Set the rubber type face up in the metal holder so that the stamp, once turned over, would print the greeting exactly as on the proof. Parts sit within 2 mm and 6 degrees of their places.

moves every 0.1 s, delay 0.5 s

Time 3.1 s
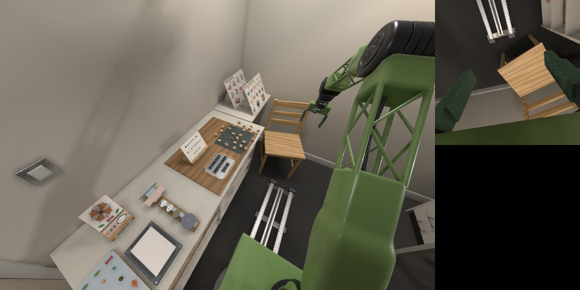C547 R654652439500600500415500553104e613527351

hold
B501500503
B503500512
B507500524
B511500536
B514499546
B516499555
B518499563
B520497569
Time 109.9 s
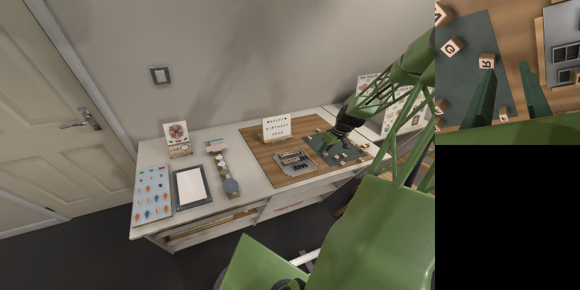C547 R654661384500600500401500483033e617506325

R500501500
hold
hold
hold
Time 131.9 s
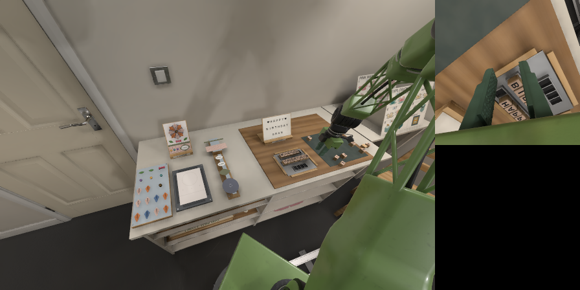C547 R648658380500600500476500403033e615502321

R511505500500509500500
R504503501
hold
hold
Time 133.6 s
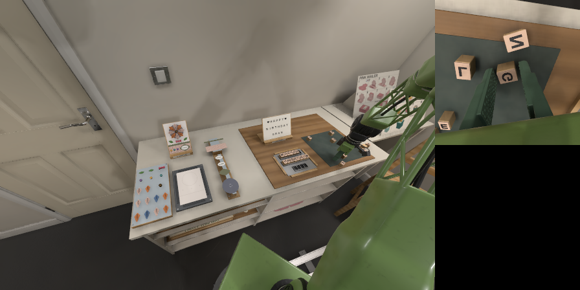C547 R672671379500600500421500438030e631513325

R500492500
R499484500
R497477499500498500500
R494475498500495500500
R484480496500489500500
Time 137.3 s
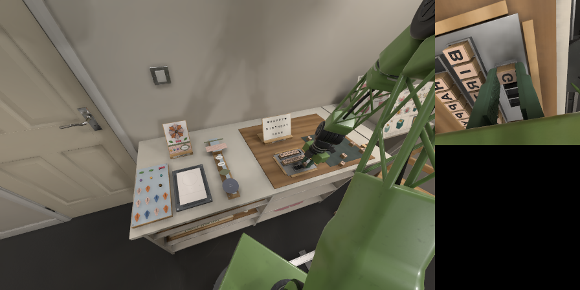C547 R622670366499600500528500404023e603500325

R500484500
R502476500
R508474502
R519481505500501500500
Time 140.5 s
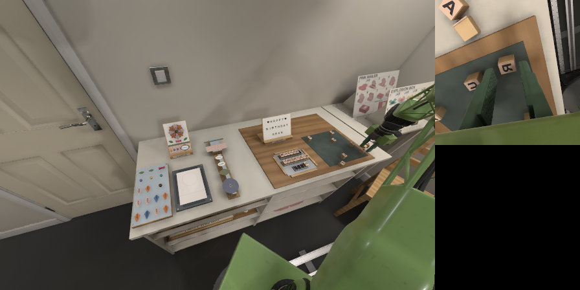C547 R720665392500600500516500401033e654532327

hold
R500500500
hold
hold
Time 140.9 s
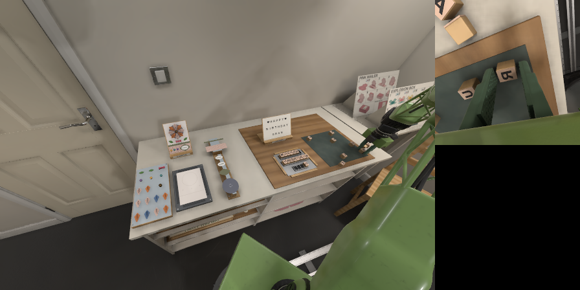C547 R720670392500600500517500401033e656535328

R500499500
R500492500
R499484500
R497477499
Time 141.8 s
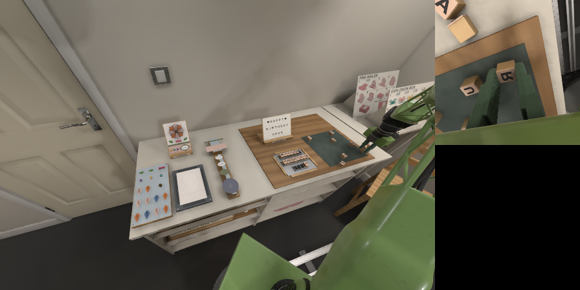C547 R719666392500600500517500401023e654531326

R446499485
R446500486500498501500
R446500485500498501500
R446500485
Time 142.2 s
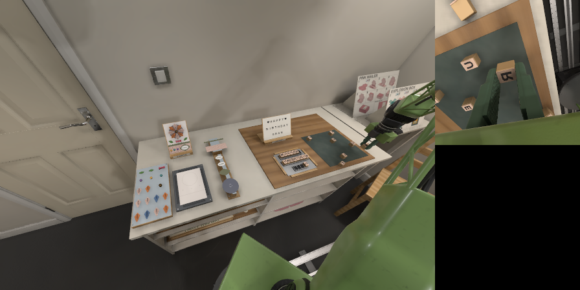C547 R710659389500600500518500402023e645522323

R446500486500498501500
R446499485
R446500485499498500500
R446500485499498500500
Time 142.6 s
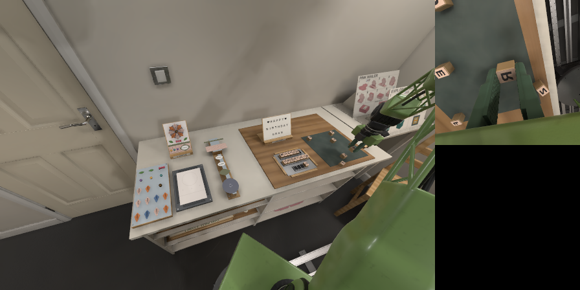C547 R686659383500600500521500402023e632511321

R446500486500498501500
R446500486
R446500486500498501500
R447500486
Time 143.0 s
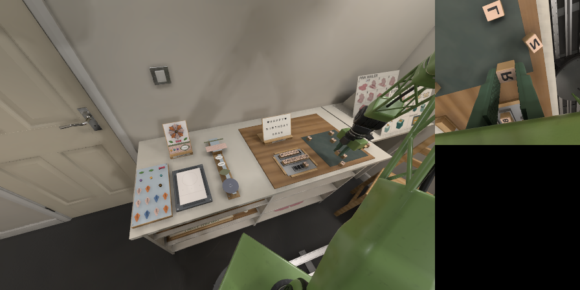C547 R662659376500600500523500403023e619502319

R455504488499499500500
R464510490499499500500
R476511494
R486507496
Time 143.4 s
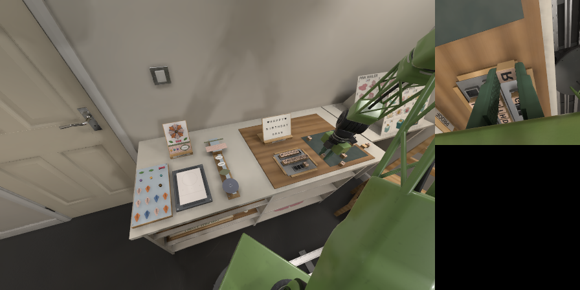C547 R638659370500600500525500403023e606496318

R494504498
hold
R500500500
hold
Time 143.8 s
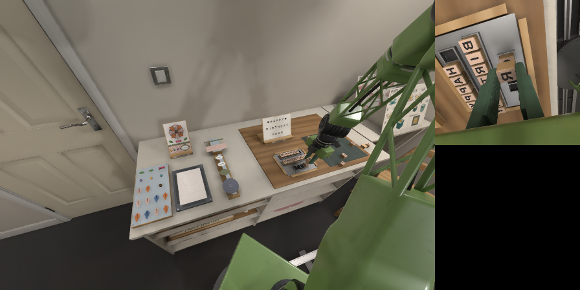C547 R619661365500600500527500404023e597494319

R500501500500499500500
R500505500
R500510500
R500511500
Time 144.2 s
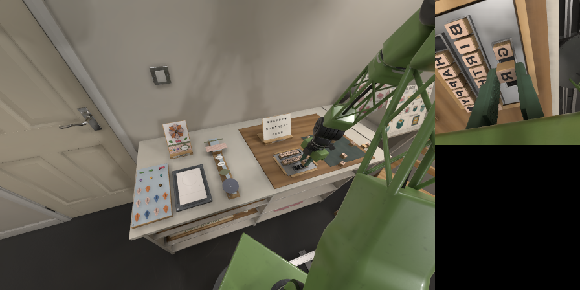C547 R617663365500600500527500404023e597495320

R500508500501500500500
R500506500
R500506500
R500507500
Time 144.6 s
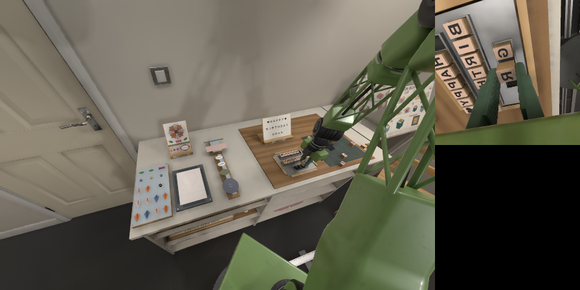C547 R617665365500600500528500404023e598496322

R500507500
hold
hold
R500501500500500500510
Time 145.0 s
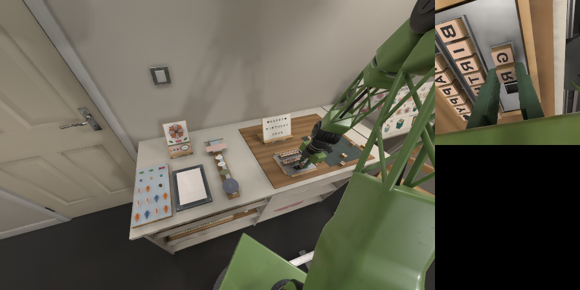C547 R617668365500600500528500404023e599498324

hold
hold
hold
R500499500
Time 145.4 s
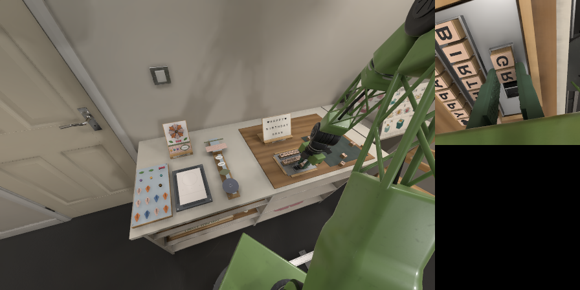C547 R617670365500600500528500404023e599499325

R500492500
R500484500
R503477501500501500500
R508474503500505500500
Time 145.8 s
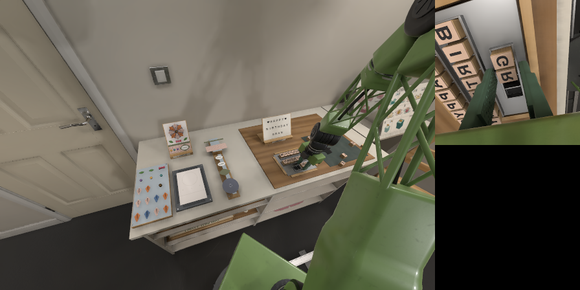C547 R617670365500600500528500404033e599499326

R519480506500513500500
R531490511500520500500
R545497516500529501500
R554499519500536500500
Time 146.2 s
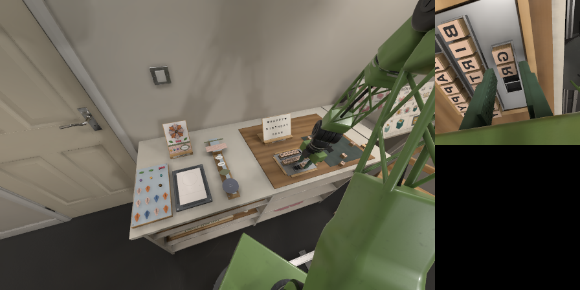C547 R617664365500600500528500404033e598495321

R558501520500538500500
R558501520500538500500
R559500520500538500500
R559500521500538499500
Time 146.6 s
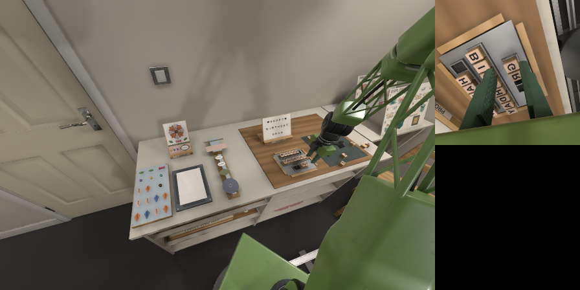C547 R631658370500600500498500400033e604495317

R558501520500538499500
R558501520500538499500
R558500521500538500500
R558500520500538500500
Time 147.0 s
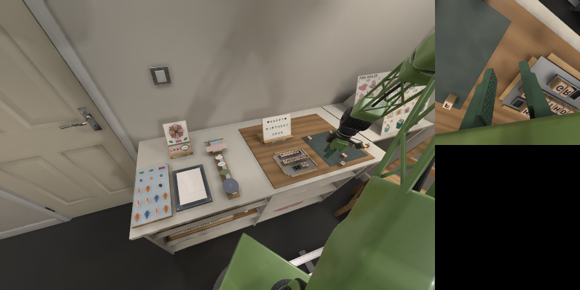C547 R656658378499600500442500418033e618503320

R559501520500538499500
R558501520500538499500
R558500520501538499500
R558502521501538499500
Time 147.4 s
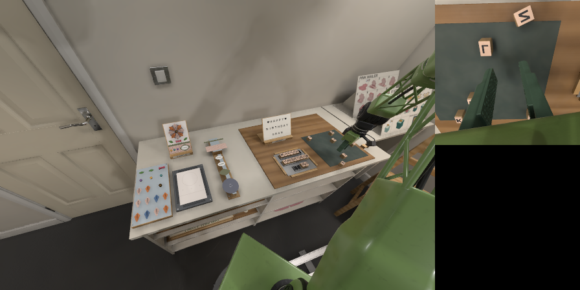C547 R682658387499600500407499464033e632513323

R558510521500539499500
R557518520500538500500
R549519517500532500500
R538516513500525499500
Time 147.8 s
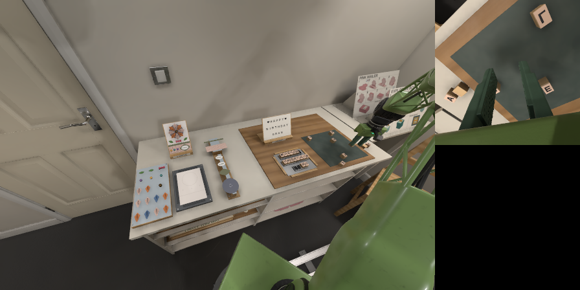C547 R708658396499600500402499522033e646526327

R525511510501517499500
R516508506501510499500
R508504503500505499500
hold
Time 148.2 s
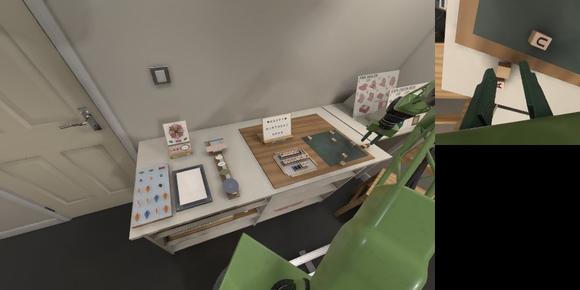C547 R733664404499600499428500570033e661545332

hold
hold
R499505500
R499509500500499500500
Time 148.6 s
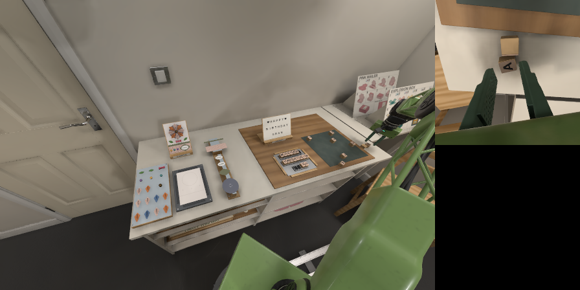C547 R741668406500600500443500582033e666554334

R500512500
R500512500
R500509500
R500505500500500500467
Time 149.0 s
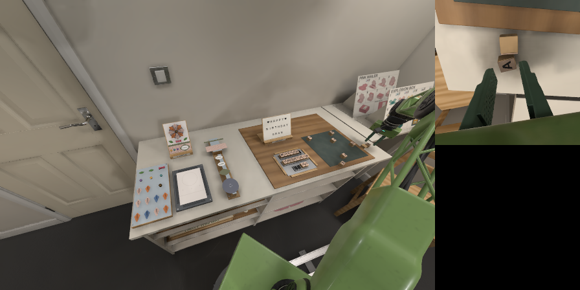C547 R741668407500600500443500582033e666554335

hold
hold
hold
R500499500
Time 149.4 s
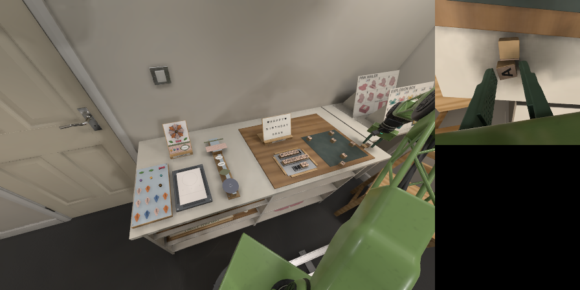C547 R741673407500600500442500581033e667556335

R500492500
R499484500
R497476499500498500500
R493474498500495500500
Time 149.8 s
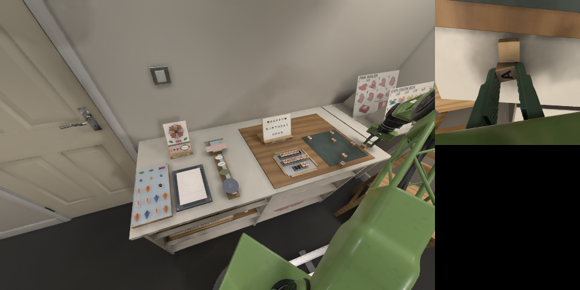C547 R741673407500600500442500581023e667556336

R482476494500489500500
R470482489500482500500
R458489486500474500500
R449496483500468500500
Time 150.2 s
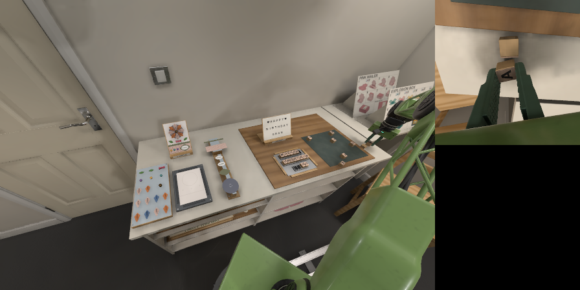C547 R740667406500600500441500581023e665553334

R445500482500466501500
R445499480499466501500
R445499481499465500500
R444500482500465500500
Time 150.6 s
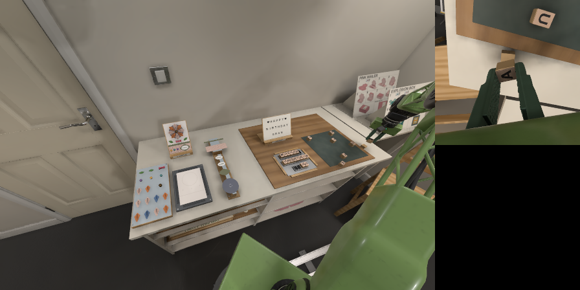C547 R728659402501600500422500562023e657539331

R445500481500466501500
R445500481499466501500
R445499481499466500500
R445500481499466500500
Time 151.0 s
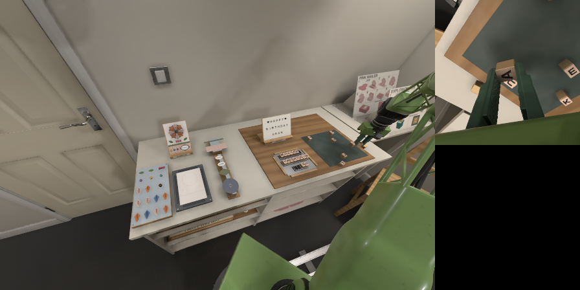C547 R703659394501600500401501514023e643523327

R445500481499465501500
R445500481500465501500
R445499481500466501500
R445499481499466500500
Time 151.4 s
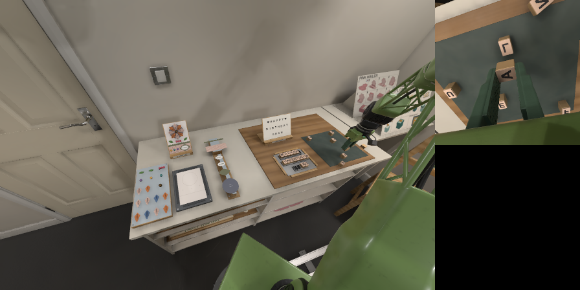C547 R679659386501600500408501462023e630511323

R445500482499466500500
R445500482500466501500
R445500481500465501500
R447501481499466501500
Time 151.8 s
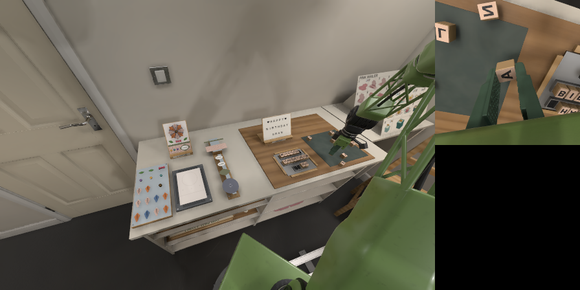C547 R654659378500600501440501420023e617502320

R454504484499472500500
R464509488500478500500
R475509492500484501500
R486507495500490501500
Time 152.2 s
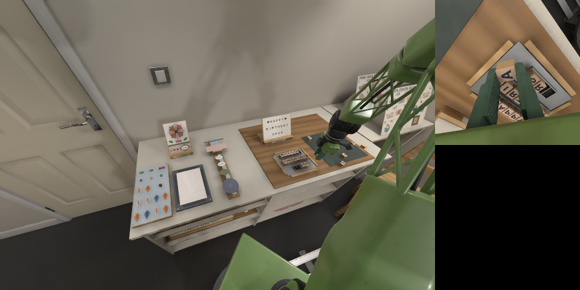C547 R630659369500600500489500401023e603495318

R493504498
hold
R500500500500500500500
R501500500
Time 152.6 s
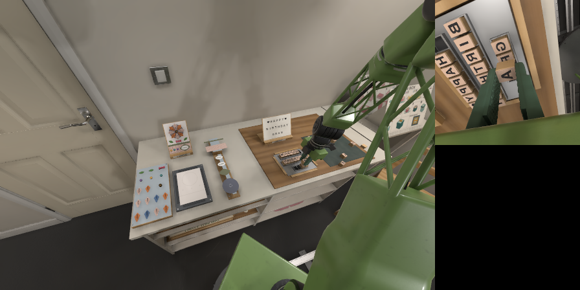C547 R613662364500600500524500403023e594493319

R501501500
R501505500
R500510500
R500511500
R500509500
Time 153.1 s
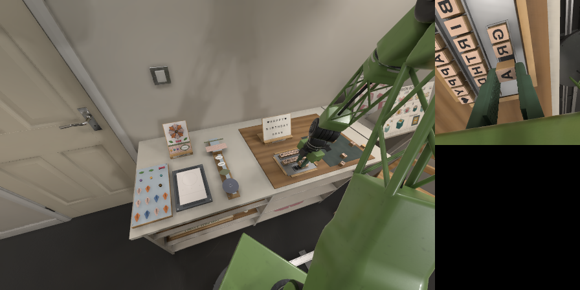C547 R611663363500600500528500404023e594494320

R500507500
R500506500
R500506500
R500506500
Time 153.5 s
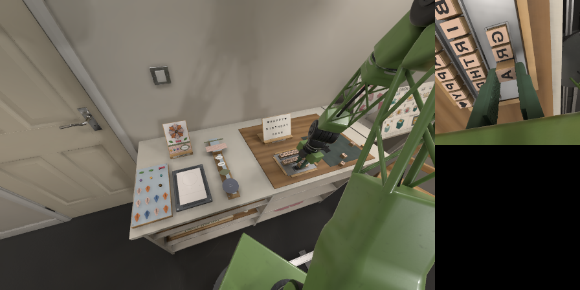C547 R611666363500600500528500404023e594495322

R500504500
hold
hold
R500501500500500500510
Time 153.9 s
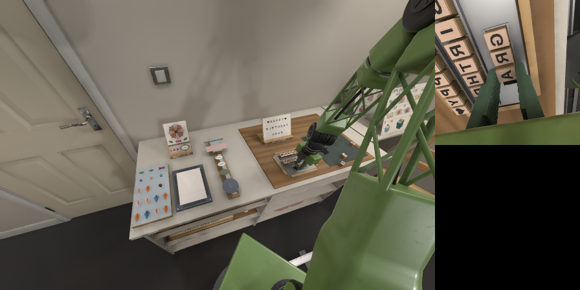C547 R611669363500600500528500404023e596498325

hold
hold
hold
R500496500
R500488500
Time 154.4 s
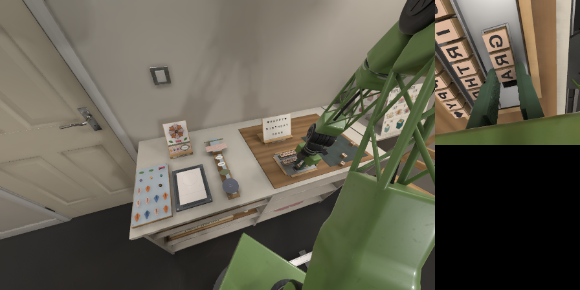C547 R611670363500600500528500404023e596498326

R502480500500501500500
R505475500500503500500
R514476501500507500500
R527485502501514501500
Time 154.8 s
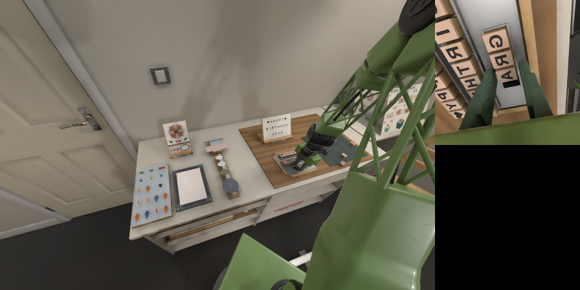C547 R611670363500600500528500404033e596498325

R541494504502522501500
R554498504502528501500
R561500505502532502500
R563500505502533502500
